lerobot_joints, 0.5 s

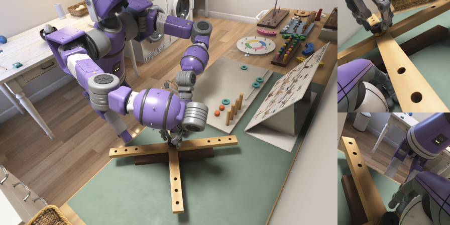R joints 120 22 -104 47 122 -112 -143, 537 -189 109, -2 0 -100, -98 17 2, 46, tips 15 16 124, 23 77 126, 6 77 125, -10 40 66. L joints 106 29 -100 104 61 -41 39, 471 -58 19, -13 -11 -98, -65 76 0, 20, tips 15 -29 124, 24 -64 125, 6 -65 125, -10 -40 66. Torso joints 387. Base. Camera 876 -542 736, -49 52 -70, 79 61 -10
{"right_j1.pos": 120.3, "right_j2.pos": 22.0, "right_j3.pos": -104.1, "right_j4.pos": 47.2, "right_j5.pos": 121.8, "right_j6.pos": -111.6, "right_j7.pos": -143.4, "right_grip.pos": 48, "right_thumb_x.pos": 15.1, "right_thumb_y.pos": 15.7, "right_thumb_z.pos": 123.9, "right_index_x.pos": 23.4, "right_index_y.pos": 77.4, "right_index_z.pos": 125.6, "right_middle_x.pos": 6.1, "right_middle_y.pos": 77.1, "right_middle_z.pos": 124.9, "right_ring_x.pos": -10.1, "right_ring_y.pos": 40.4, "right_ring_z.pos": 66.2, "left_j1.pos": 106.3, "left_j2.pos": 29.2, "left_j3.pos": -99.6, "left_j4.pos": 103.8, "left_j5.pos": 60.6, "left_j6.pos": -41.1, "left_j7.pos": 38.8, "left_grip.pos": 21, "left_thumb_x.pos": 15.2, "left_thumb_y.pos": -29.3, "left_thumb_z.pos": 124.1, "left_index_x.pos": 24.0, "left_index_y.pos": -64.4, "left_index_z.pos": 125.0, "left_middle_x.pos": 6.2, "left_middle_y.pos": -64.6, "left_middle_z.pos": 125.2, "left_ring_x.pos": -10.0, "left_ring_y.pos": -40.4, "left_ring_z.pos": 66.3, "t1.pos": 387.2, "forward.pos": 0.0, "left.pos": 0.0, "turn_left.pos": 0.0}

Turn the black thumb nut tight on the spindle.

{"right_j1.pos": 120.4, "right_j2.pos": 22.0, "right_j3.pos": -104.2, "right_j4.pos": 47.2, "right_j5.pos": 121.7, "right_j6.pos": -111.5, "right_j7.pos": -143.2, "right_grip.pos": 14, "right_thumb_x.pos": 16.1, "right_thumb_y.pos": 35.6, "right_thumb_z.pos": 121.7, "right_index_x.pos": 23.1, "right_index_y.pos": 63.6, "right_index_z.pos": 123.8, "right_middle_x.pos": 6.1, "right_middle_y.pos": 65.7, "right_middle_z.pos": 123.5, "right_ring_x.pos": -10.1, "right_ring_y.pos": 40.4, "right_ring_z.pos": 64.2, "left_j1.pos": 106.3, "left_j2.pos": 29.2, "left_j3.pos": -99.6, "left_j4.pos": 103.8, "left_j5.pos": 60.7, "left_j6.pos": -41.1, "left_j7.pos": 38.7, "left_grip.pos": 21, "left_thumb_x.pos": 15.3, "left_thumb_y.pos": -29.2, "left_thumb_z.pos": 124.1, "left_index_x.pos": 24.0, "left_index_y.pos": -64.5, "left_index_z.pos": 125.0, "left_middle_x.pos": 6.2, "left_middle_y.pos": -63.9, "left_middle_z.pos": 125.0, "left_ring_x.pos": -10.0, "left_ring_y.pos": -40.4, "left_ring_z.pos": 66.4, "t1.pos": 387.1, "forward.pos": 0.0, "left.pos": 0.1, "turn_left.pos": 0.0}
